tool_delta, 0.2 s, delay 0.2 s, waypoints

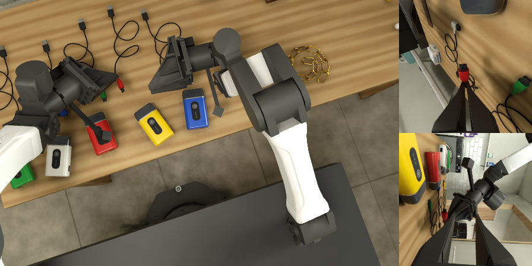R -108 786 199, -97 -2 -26, 2 -100 2, 33. L -212 827 235, 49 54 68, -50 82 -28, 4. Camera 1670, -1 99 12, 100 1 0

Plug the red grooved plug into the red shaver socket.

R496503529500499501500 L498483493543514484496
